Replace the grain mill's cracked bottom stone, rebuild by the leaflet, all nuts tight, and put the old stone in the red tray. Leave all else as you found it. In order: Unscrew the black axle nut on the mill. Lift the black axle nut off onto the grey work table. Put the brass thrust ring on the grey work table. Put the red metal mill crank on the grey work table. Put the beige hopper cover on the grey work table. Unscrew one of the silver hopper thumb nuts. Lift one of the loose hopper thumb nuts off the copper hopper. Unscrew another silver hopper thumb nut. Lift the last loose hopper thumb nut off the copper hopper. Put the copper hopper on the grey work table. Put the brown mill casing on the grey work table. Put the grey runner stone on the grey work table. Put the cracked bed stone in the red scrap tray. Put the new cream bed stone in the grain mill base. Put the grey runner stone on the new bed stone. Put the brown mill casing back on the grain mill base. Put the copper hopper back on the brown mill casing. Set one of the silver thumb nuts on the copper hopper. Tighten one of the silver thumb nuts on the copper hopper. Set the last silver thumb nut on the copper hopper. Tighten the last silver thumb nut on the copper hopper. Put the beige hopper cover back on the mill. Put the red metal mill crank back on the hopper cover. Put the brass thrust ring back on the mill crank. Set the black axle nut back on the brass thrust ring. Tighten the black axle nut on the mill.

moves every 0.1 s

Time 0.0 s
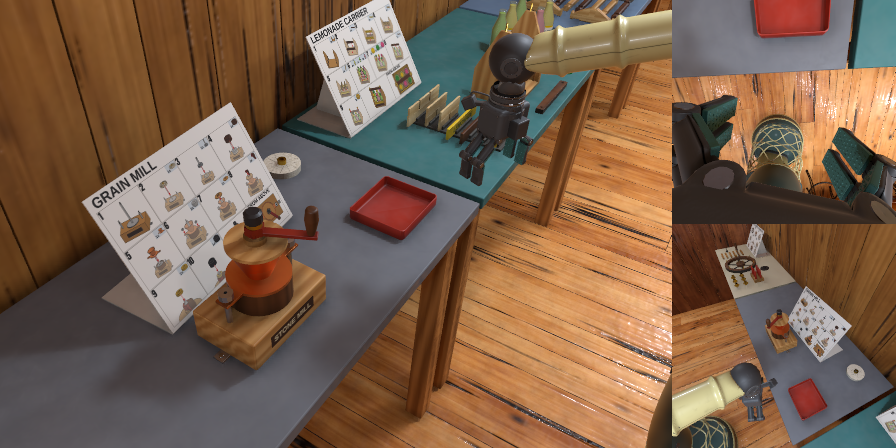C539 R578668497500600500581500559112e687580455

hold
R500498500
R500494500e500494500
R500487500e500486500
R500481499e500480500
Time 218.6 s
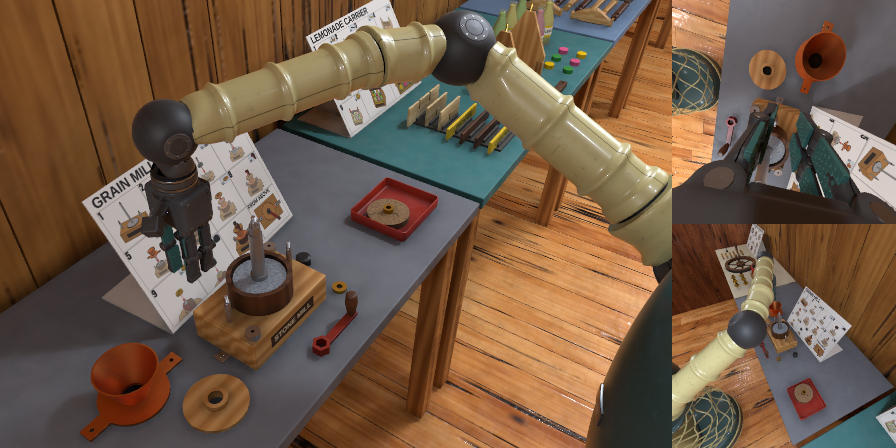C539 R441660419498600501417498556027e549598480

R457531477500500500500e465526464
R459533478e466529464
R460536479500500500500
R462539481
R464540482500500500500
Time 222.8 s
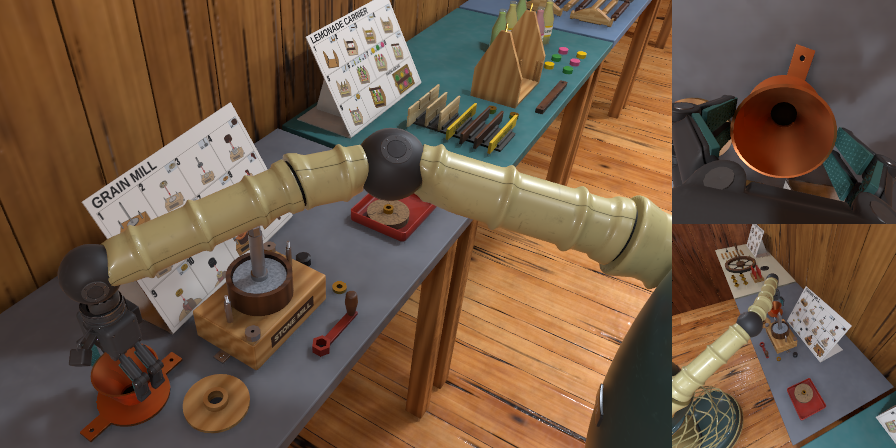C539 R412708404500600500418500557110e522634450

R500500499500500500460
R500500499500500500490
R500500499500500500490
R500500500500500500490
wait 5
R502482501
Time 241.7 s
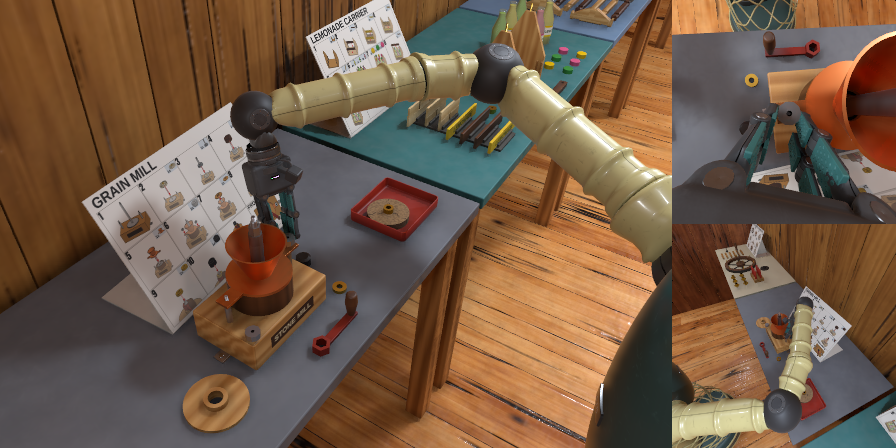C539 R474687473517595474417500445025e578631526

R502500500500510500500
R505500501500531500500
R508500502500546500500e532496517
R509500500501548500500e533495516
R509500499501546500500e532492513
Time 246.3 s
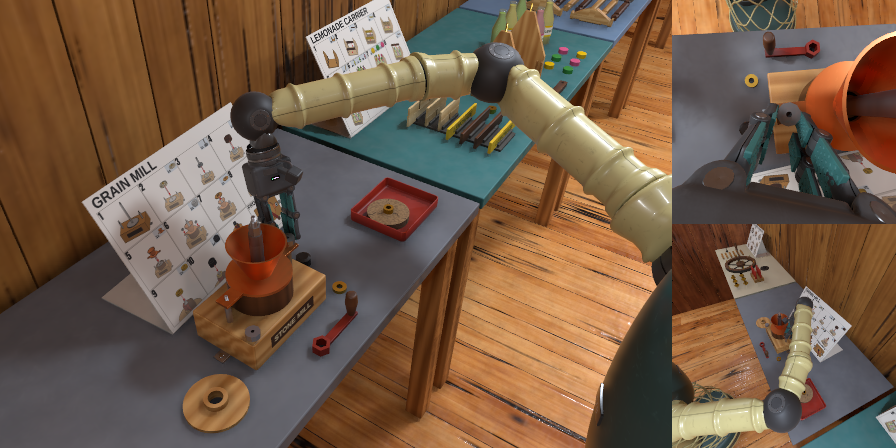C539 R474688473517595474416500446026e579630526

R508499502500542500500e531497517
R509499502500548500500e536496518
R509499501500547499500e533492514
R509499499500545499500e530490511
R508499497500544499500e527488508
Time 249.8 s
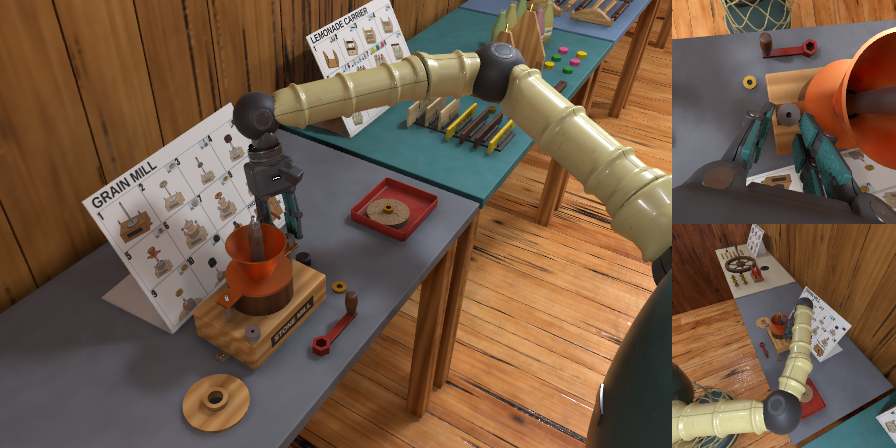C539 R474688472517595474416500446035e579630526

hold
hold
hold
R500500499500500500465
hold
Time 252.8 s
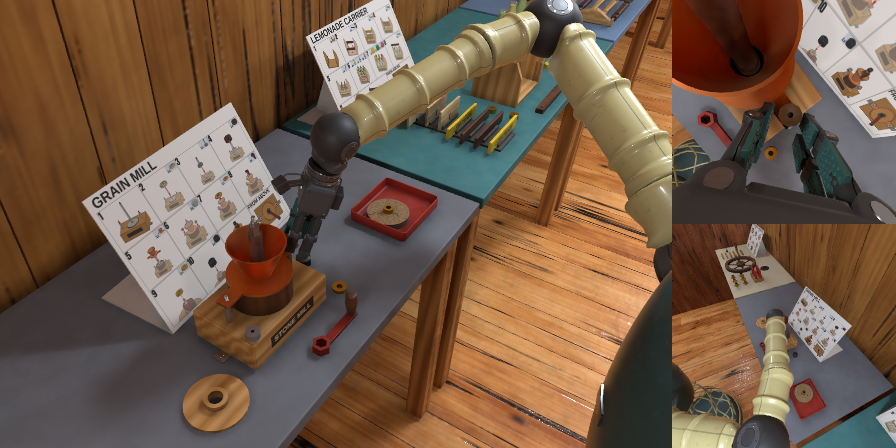C539 R482688469469595496488500599035e601608529

R498500508500460500500e508527515
R497500507500460500500e503525511
R496500506500460500500e498522508
R495500506500459500500e493520505
R495500505499459500500e488518502
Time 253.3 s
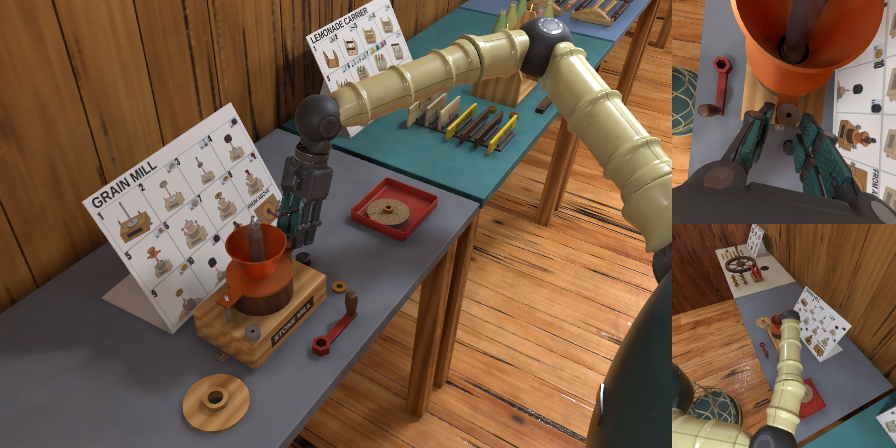C539 R480688472481595476423500563035e602621535

R494501504500459500500e484516499
R492500502500457500500e477514495
R492500501500455500500e474512492
R491501500500454500500e471510489
R491500498500452500500e466509485
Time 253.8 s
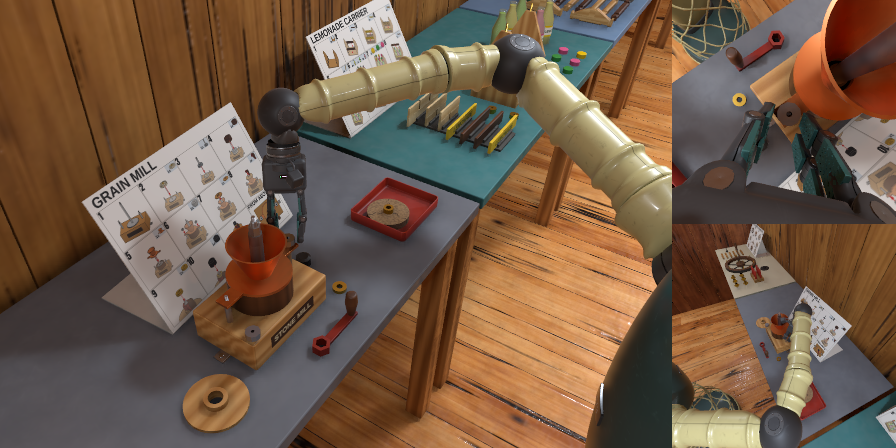C539 R476688473505595469401500485035e589628532

R492500497500456500500e468505484
R494500497500466500500e476504487
R497500498500480500500
R499500499500492500500
R500499499
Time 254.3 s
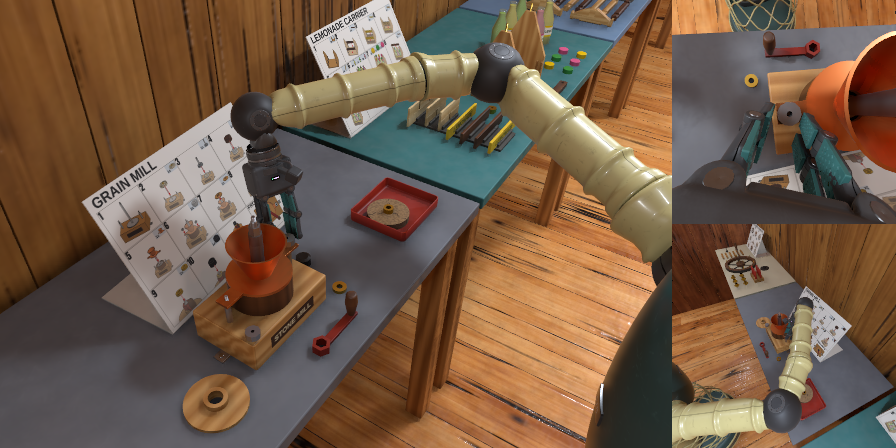C539 R474688473518595474417500444035e578630526

hold
hold
hold
R500500500500500500465
hold
hold
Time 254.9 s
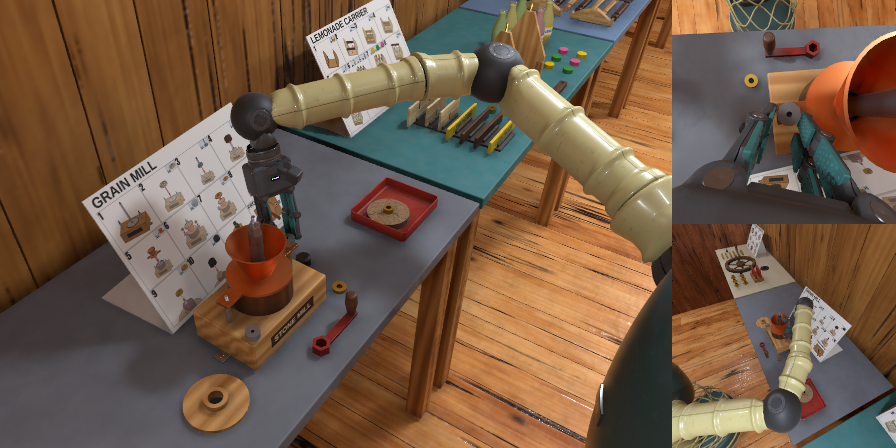C539 R474688473518595474417500445026e578630526

hold
R501499500501504500500
R504499501501522500500
R507499502500541500500e530495516
R509499502500548500500e534495517
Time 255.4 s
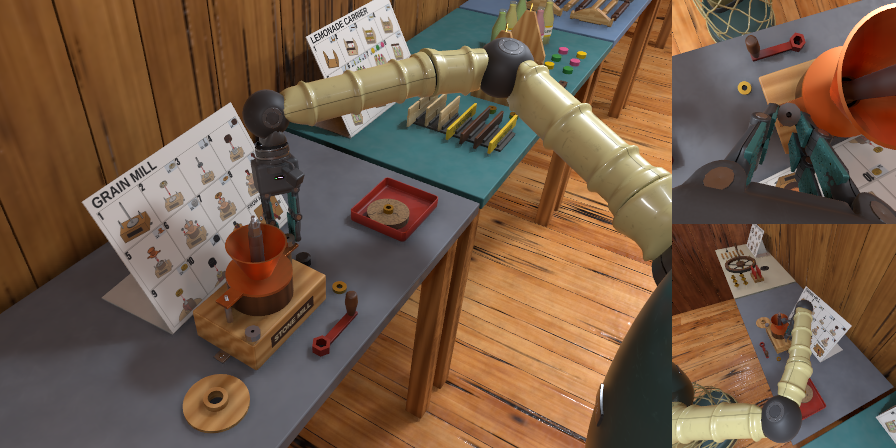C539 R475688473508595470403500474025e585629530

R509499500500547500500e533492514
R508499499500546500500e530490511
R507499497500544500500e526488508
R507499496500543499500e521485504
R506499495500541499500e517483501
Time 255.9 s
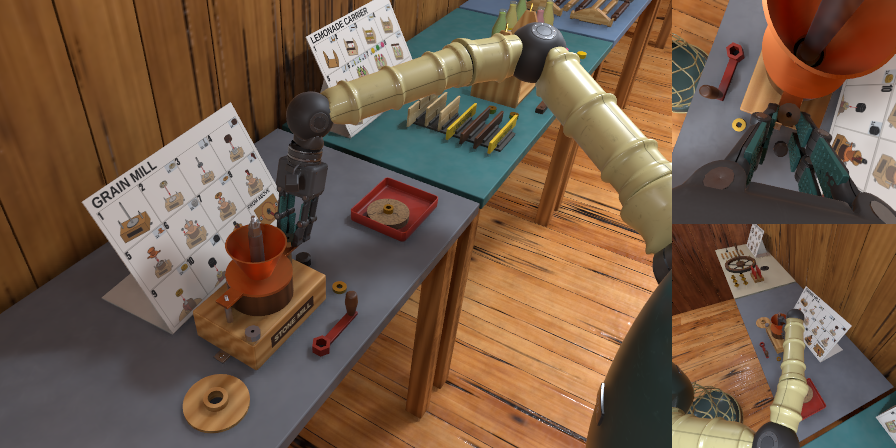C539 R480688472482595475418500557025e600623535

R504499494499540500500e511481497
R504499493499539500500e506479494
R503499492500539499500e501478492
R501499492499539499500e496477489
R501499491499538500500e492476486
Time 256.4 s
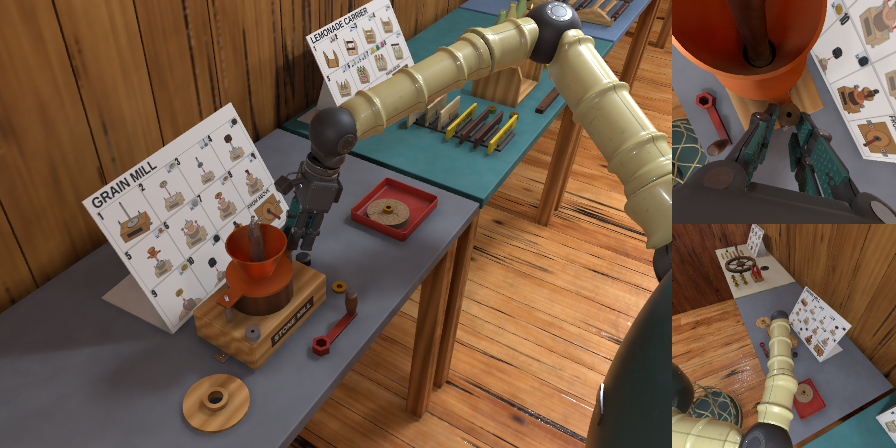C539 R482688469470595494479499598025e603611531

R500499492499533500500e489479485
R499499493499526500500e489484487
R499499495499516500500e492491492
hold
hold
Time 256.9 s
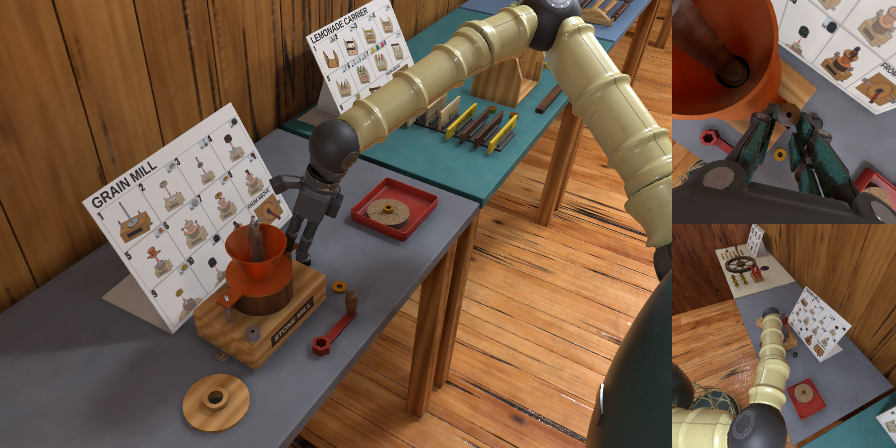C539 R482688467470595507520500598025e598603526

hold
R500499502499483500514
R500499505499466500510e515523518
R500499507499460500500e513529519
R498501508500460500500e507528515
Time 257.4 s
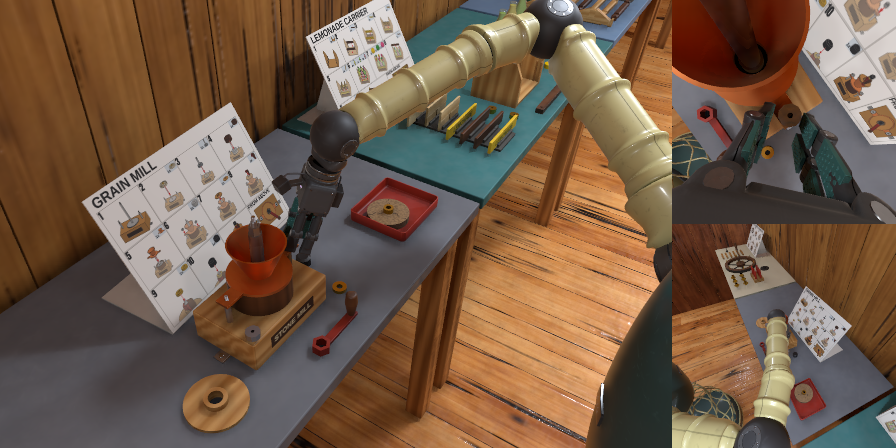C539 R482688469470595494481500598035e602611531

R497501507500460500500e504525512
R496500506500460500500e498523508
R496500506499459500500e494522506
R495500505499459500500e488518502
R494500504500458500500e482515498
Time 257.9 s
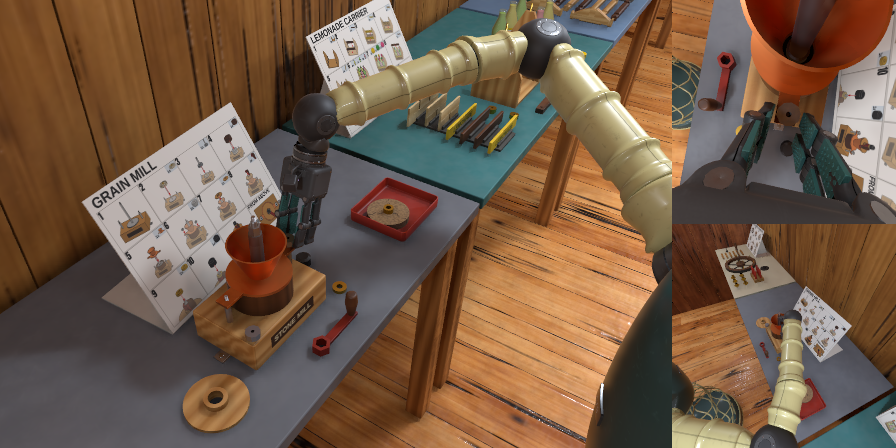C539 R480688473483595474418501557035e601623535

R492500501500457500500e477514495
R491500500500456500500e473513492
R491501500500454501500e468510488
R491501499500451501500e467507485
R493500497500456500500e469506485
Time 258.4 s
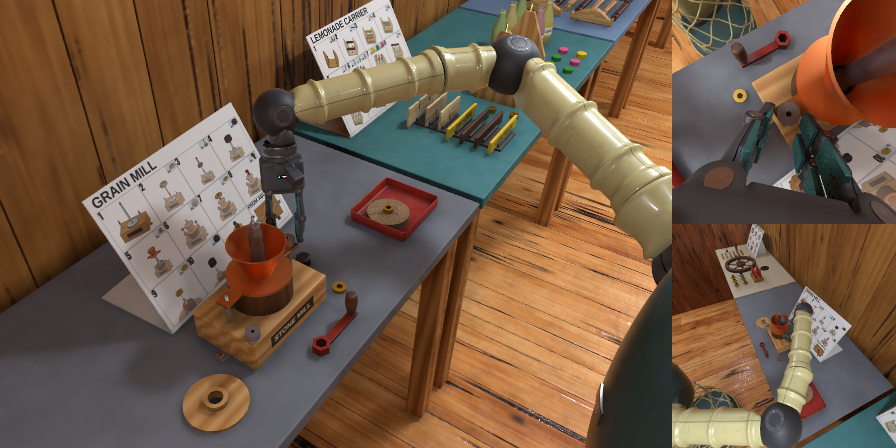C539 R475688473508595470403500475035e585629530

R494500496500467500500e475505487
R497499498501480500500e484502491
R499499499501492500500
R500499499
R500500499500500500500
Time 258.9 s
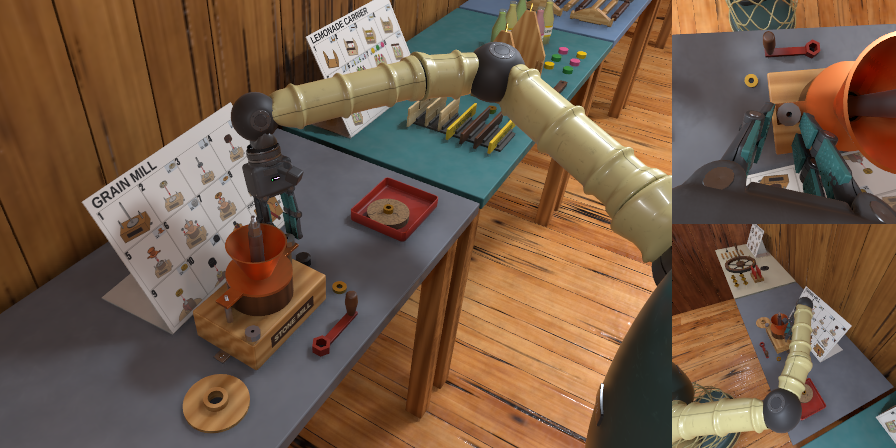C539 R474688472517595474417500445035e578630526

hold
hold
R501499500500500500465
hold
hold
hold
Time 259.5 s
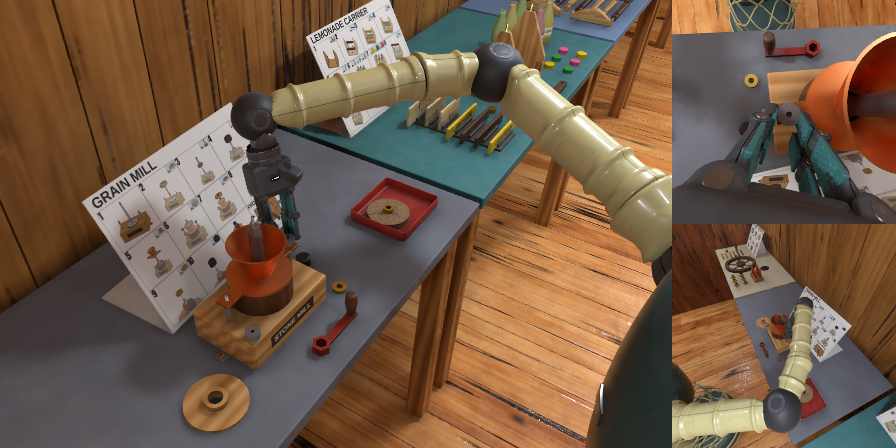C539 R474688473518595474417500444025e578630526

hold
hold
R502500500500512500500
R506500502501533500500
R509500502501546500500e533494517
R509500501500548500500e534494516
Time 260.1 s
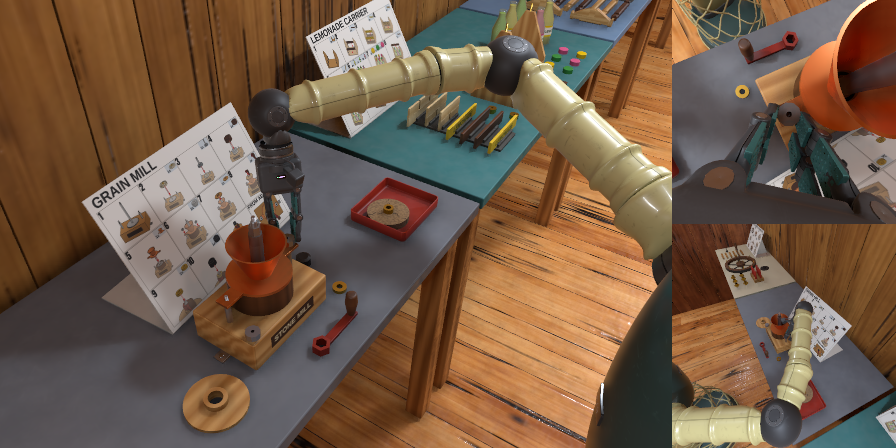C539 R476688473505595470401500484025e587628531

R509500499500546499500e533491513
R508500497500545499500e528489509
R507500496500543499500e523486505
R506500495500542499500e518484502
R505500494500541499500e513482499
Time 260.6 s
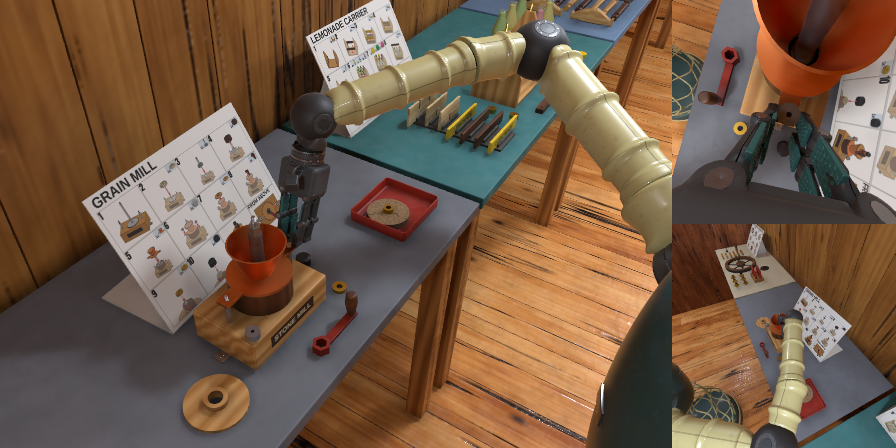C539 R480688472480595476423499563025e601622535

R504500493500539499500e508480496
R503500492499538499500e503479493
R502500492499539499500e497477489
R501499491499539499500e493475486
R500499492499536499500e490477485
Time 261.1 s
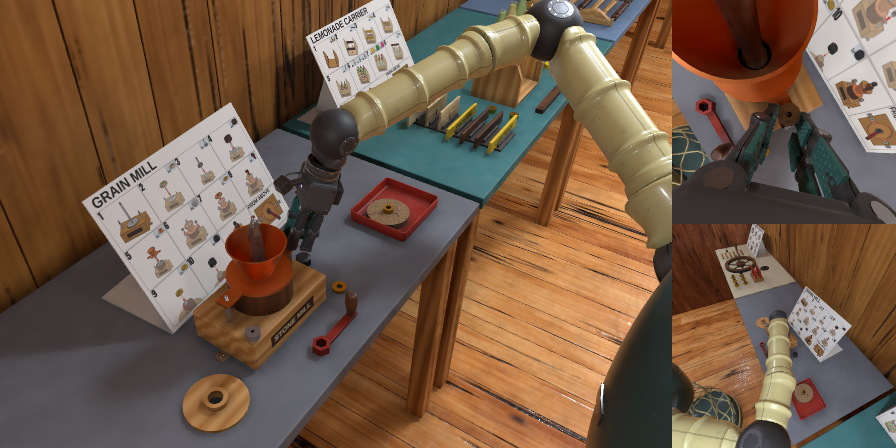C539 R482688469469595496487500599025e602609530

R499499493499530500500e489481486
R499499494500521500500e490487489
R499499496500510500500e495494495
Re498499499
hold
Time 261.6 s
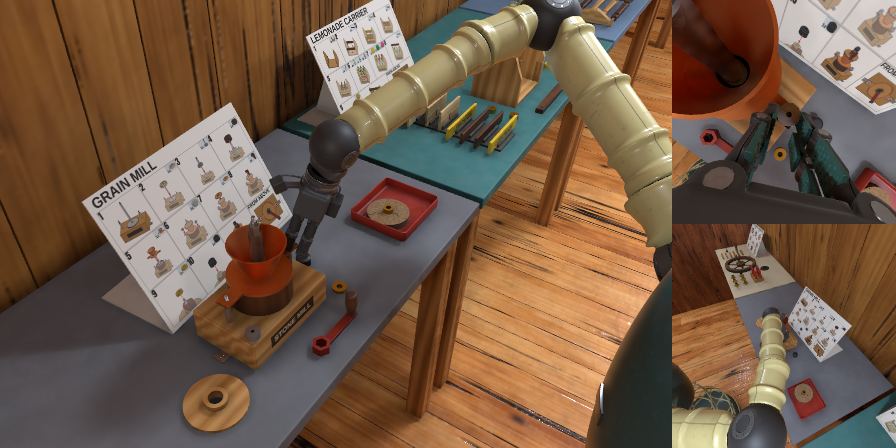C539 R482688467470595507520500598025e599603525

hold
R500499502499483500514
R500499505499466500510e514522517
R499500507500460500500e512527518
R498501508500460500500e508527515
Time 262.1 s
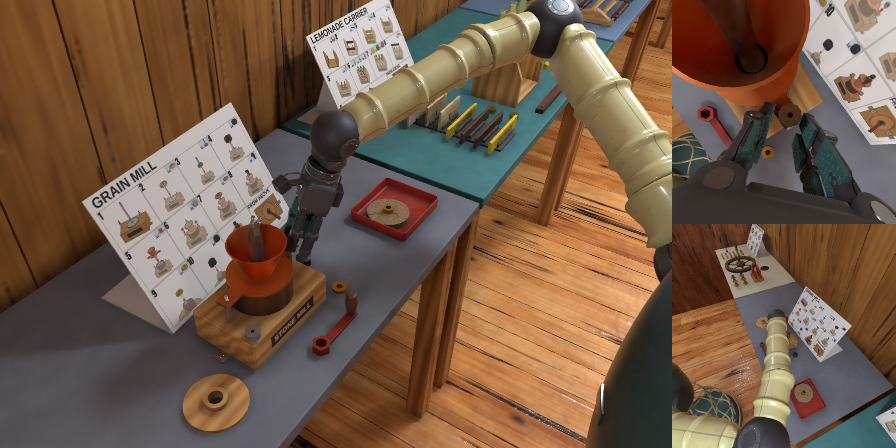C539 R482688469470595494481500598035e602610531

R497501507500460500500e504525512
R496500506500460500500e499523509
R496500506500459500500e494521506
R495500505499459500500e488519502
R494500504499458500500e484516499
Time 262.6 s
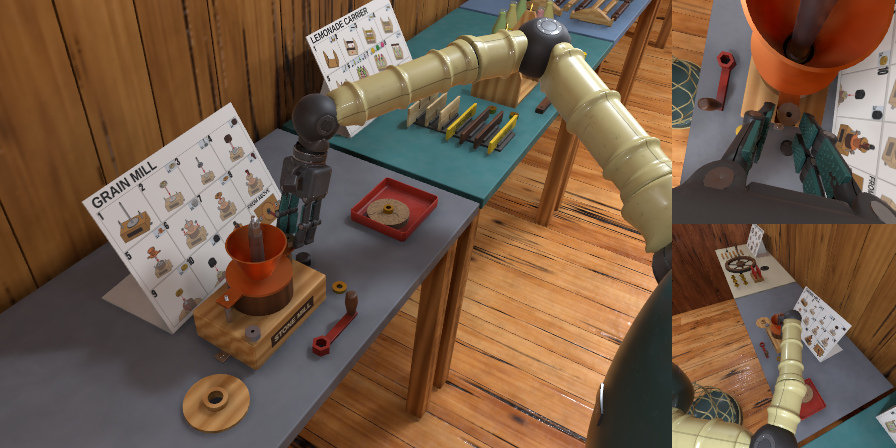C539 R480688473483595475418501557035e601622535

R492500502500457501500e477514495
R491500501500456501500e473512492
R491501499500454500500e468511488
R491500498500452500500e465509485
R492500497500456500500e469507485
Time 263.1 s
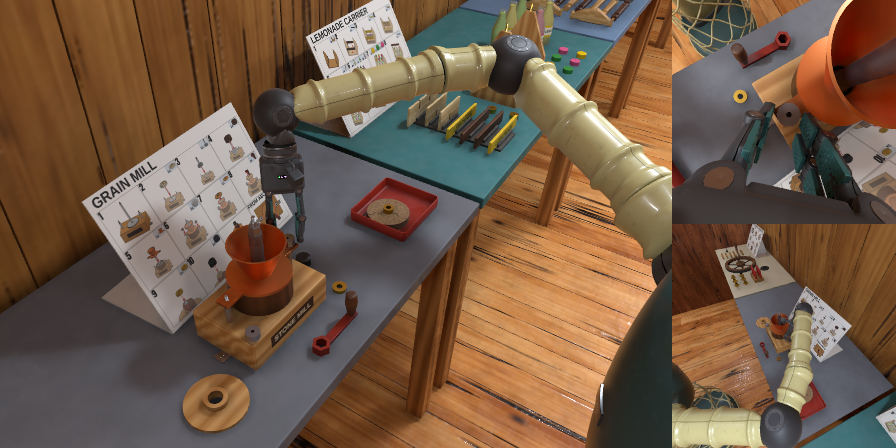C539 R475688473508595469403500476035e585629530

R494500497501467500500e476503487
R497500498501480500500
R499500499500491500500
hold
R500499499
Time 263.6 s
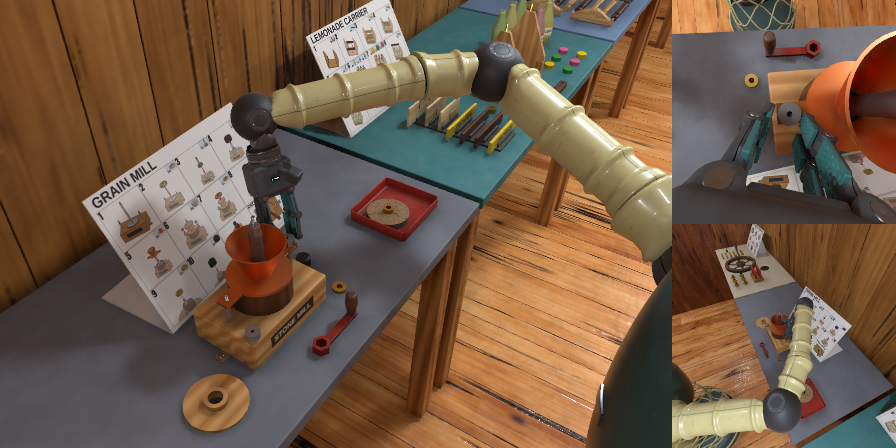C539 R474688473518595474417500444035e578630526

hold
hold
R500500500500500500465
hold
hold
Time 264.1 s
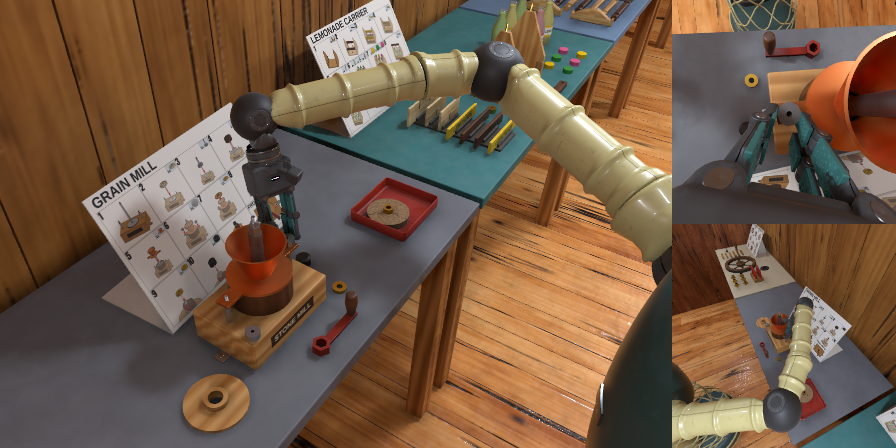C539 R474688473518595474417500444025e578630526

hold
R501500499501504500500
R504500500501522500500
R508500502500542500500e530496516
R510500501500549500500e536495518
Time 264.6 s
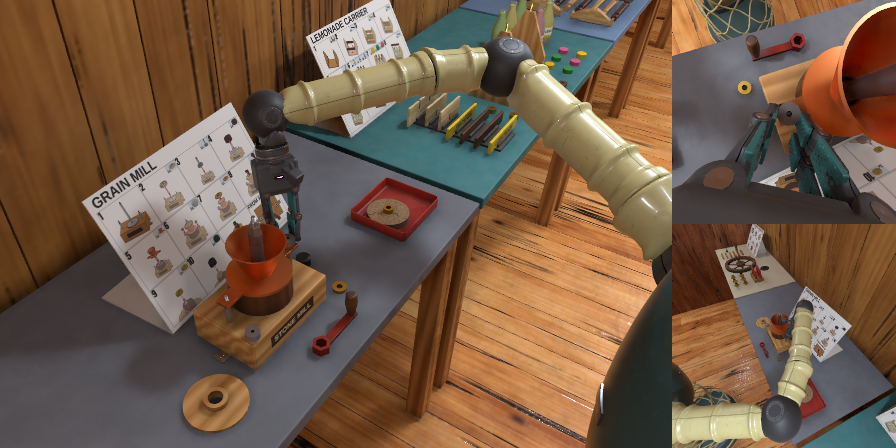C539 R475688473508595470403500475025e585628530

R510500500500547500500e535492515
R509500498500545499500e529489510
R507500496500543499500e526487507
R507500495500542499500e520485503
R506499494500542499500e515483500
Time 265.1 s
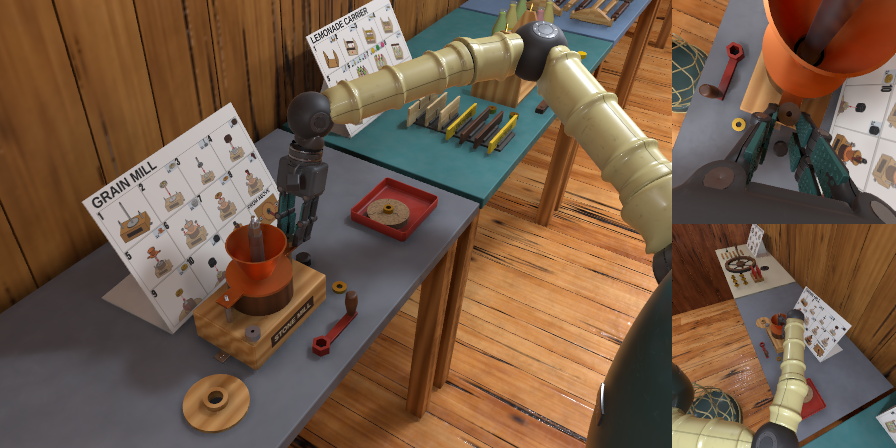C539 R480688473482595475417499556025e601622535

R504499493499540499500e510481497
R503499492499539499500e505479494
R502499492499539499500e500478491
R501499491499539499500e495476488
R500499491499539500500e491475485
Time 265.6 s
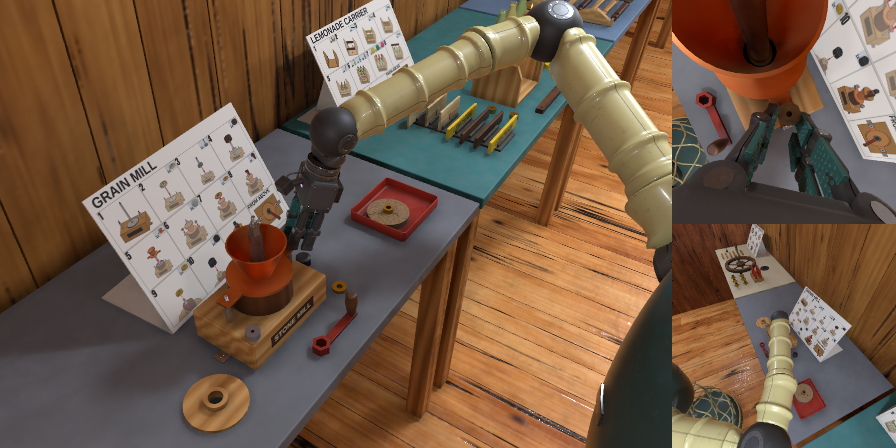C539 R482688469470595494479499598025e603610531

R499499492499534500500e489478485
R499499493499526500500e489483486
R499499495499515500500e493491492
hold
hold
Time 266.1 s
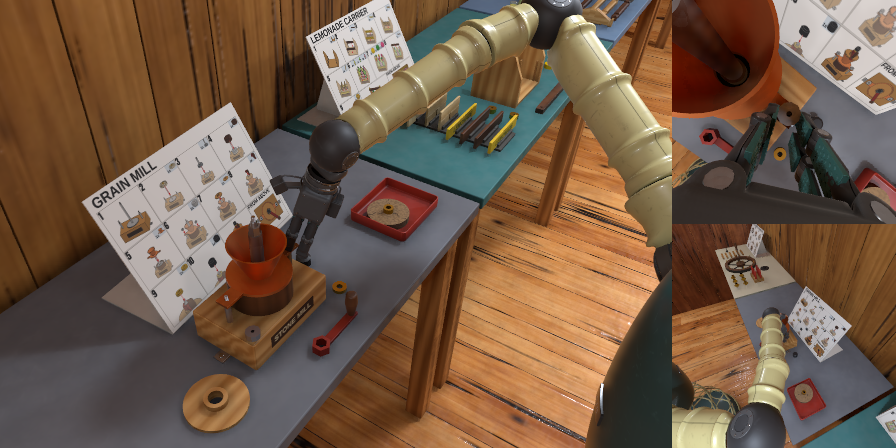C539 R482688467470595507520499598025e599602525

hold
R499499502499483500515
R499499505499466500510e513523517
R500500508499460500500e513528519
R499501508500460500500e508528516
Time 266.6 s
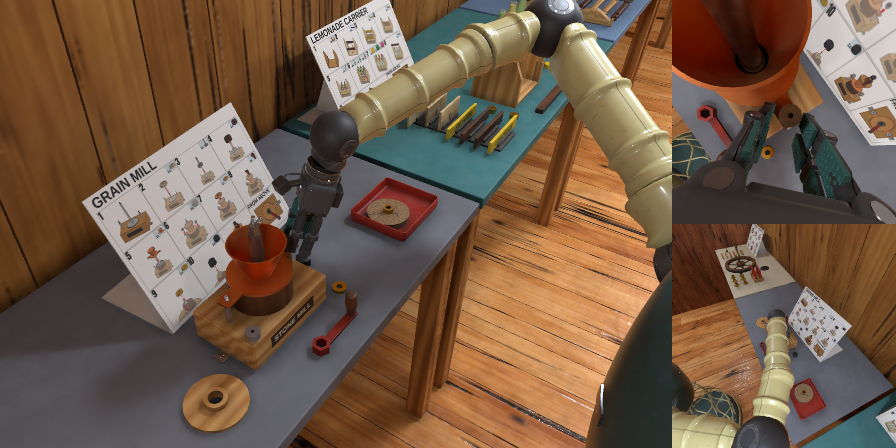C539 R482688468470595496488500599035e603610530

R497500506500460500500e502526512
R496500506500460500500e498524509
R496500506499460500500e494521506
R495501506499460500500e488519502
R493501504500458500500e483517499
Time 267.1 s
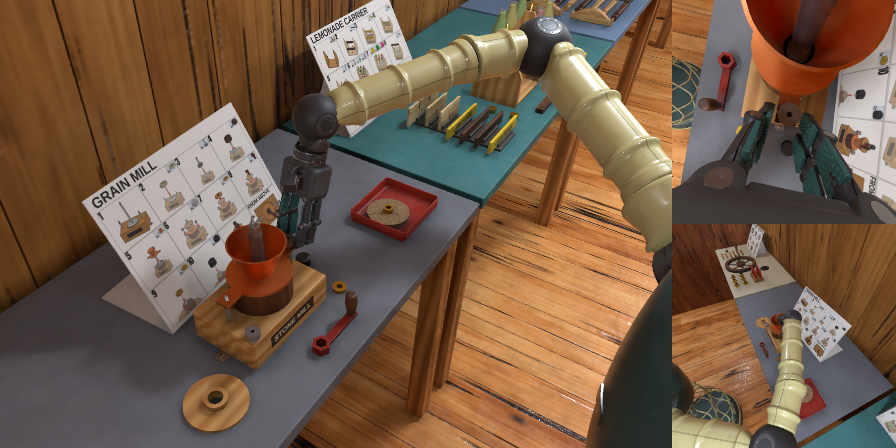C539 R480688473483595474418501558035e601622535

R492500501500457501500e477514495
R492500501500456501500e473512492
R492500500500454500500e470511489
R491500499500451500500e465509485
R491500497500456500500e468506484
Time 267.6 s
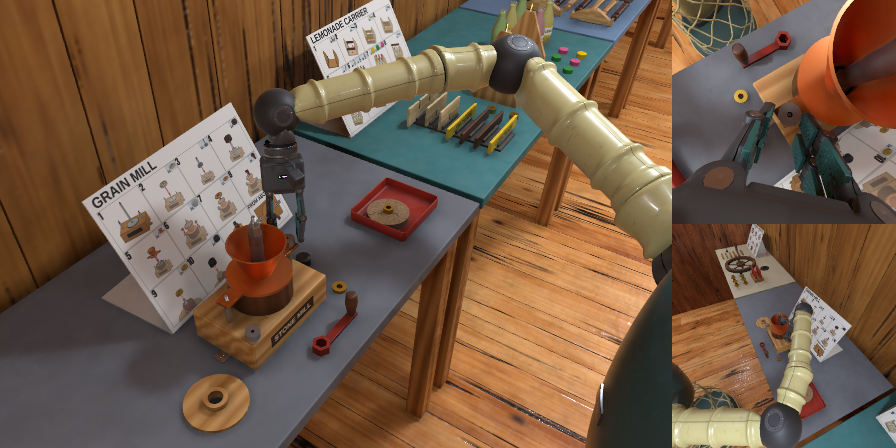C539 R476688473508595470403500475035e586628530

R494500496500467500500e476504487
R497499497500480500500
R499500499501491500500
hold
hold
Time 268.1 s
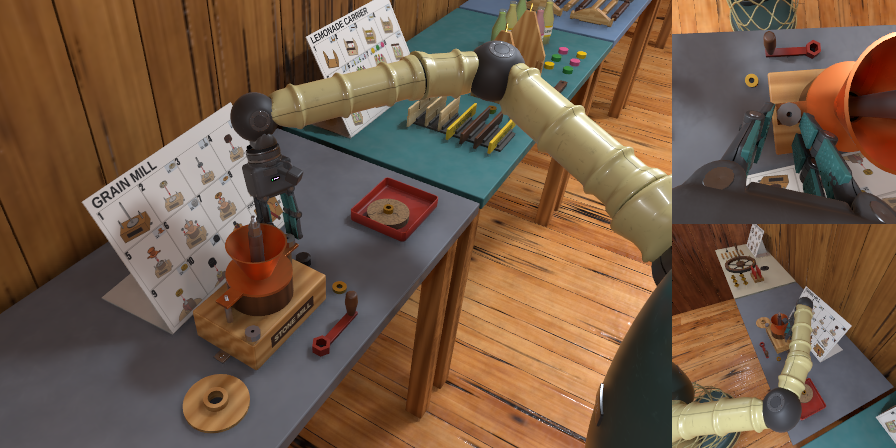C539 R474688473518595474417500444035e578629526

hold
R500500500500501500465
hold
hold
hold
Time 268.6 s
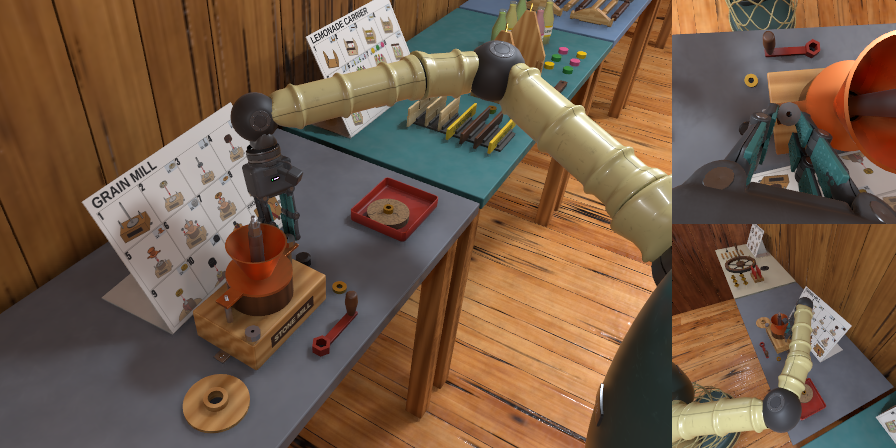C539 R474688473518595474417500445025e578629526

R503499500500511500500
R506499501500533500500
R509499502501547500500e535495518
R510499500501548500500e534494516
R509500499500545499500e533491513
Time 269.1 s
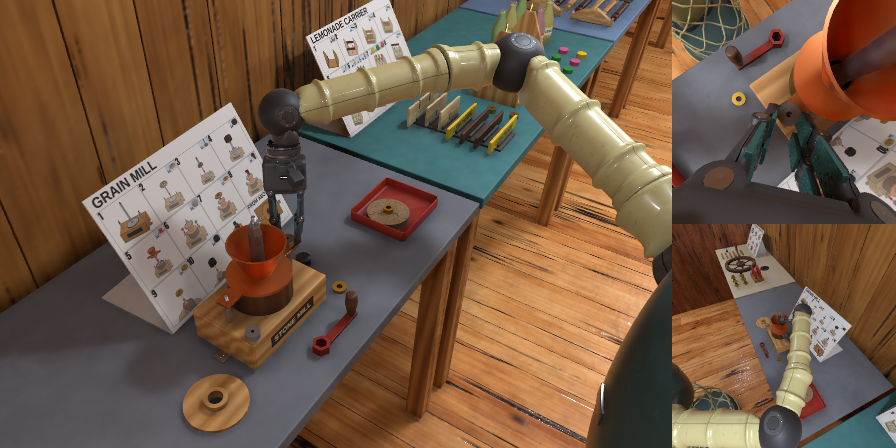C539 R477688473499595470400500502025e591627532

R508499497499544499500e528488509
R507499496499543499500e524487506
R507499495500542500500e519484502
R505499493500541499500e514482499
R504499493499540499500e509480496
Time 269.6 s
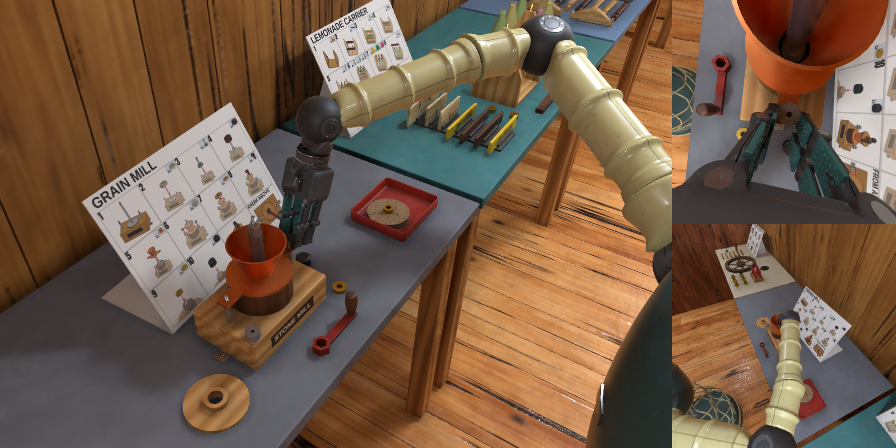C539 R481688472477595480433499574025e602619534

R503499492499539500500e503478492
R502499492499539500500e498476489
R501499491499538500500e493475486
R500499491499536500500e490476484
R500499492499530500500e489481485
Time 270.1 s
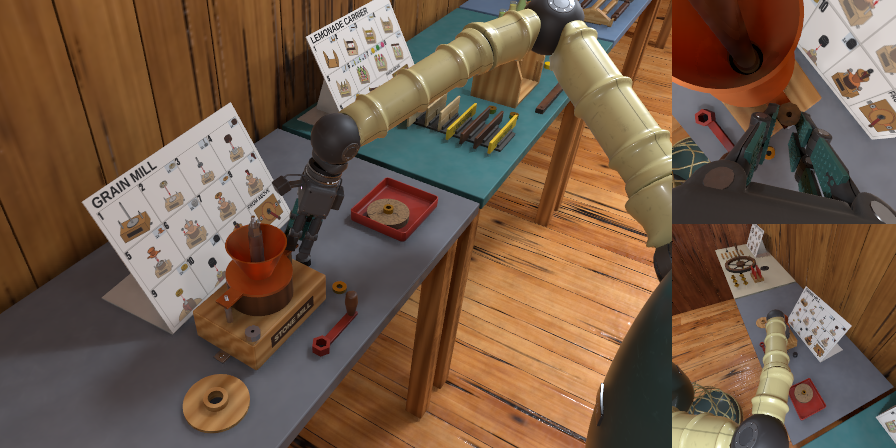C539 R482688468469595501500499600025e601605528

R499499494499521500500e491487489
R500499496499510500500
R500499498
hold
hold
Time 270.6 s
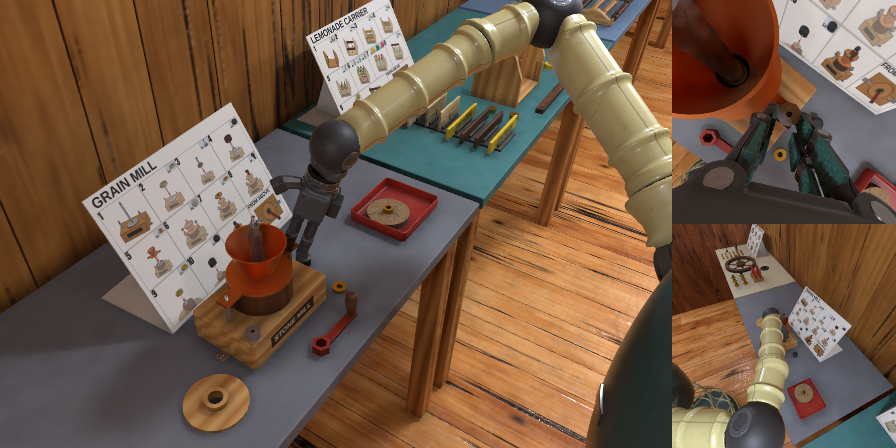C539 R482688467470595507520499598025e599601525

R500499502499482500514
R500499505499465500510e514524519
R499499507499460500500e512530520
R498501508500461500500e508528516
R498501506500467500500e504522511
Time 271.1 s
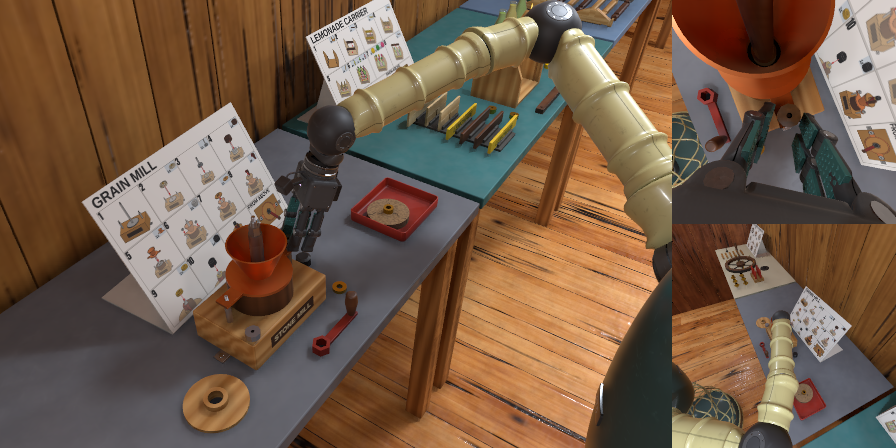C539 R482688470472595488460500592035e603612532

R498500504500475500500e501515507
R499499501500486500500
R500500501
R500500499
R500499499500500500500
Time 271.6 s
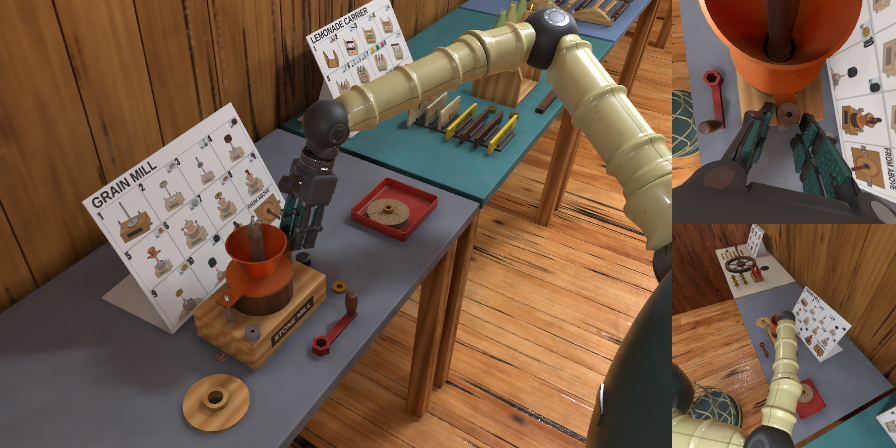C539 R481688471475595483445500583035e603616534

hold
hold
R500500499500500500465
hold
R500500500
hold
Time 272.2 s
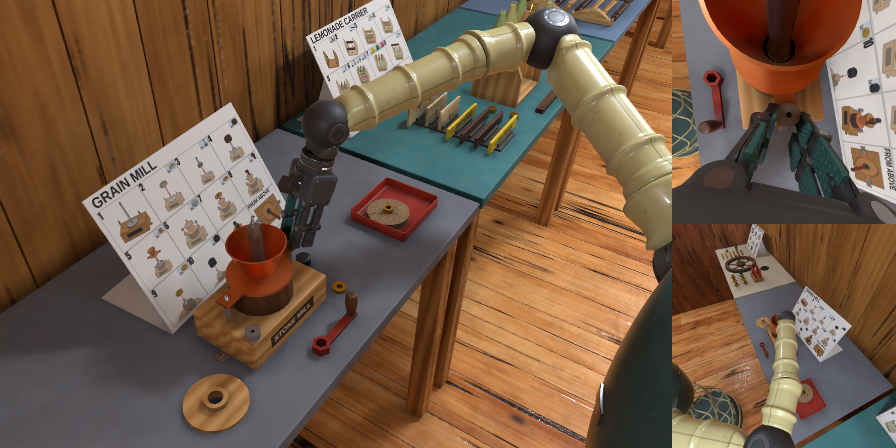C539 R481688471475595483444500583025e603616534

R501500499500503500500
R502500496500517500500
R503500494500531500500e500482492
R502500492500537500500e496478488
R502500492500537499500e491476485
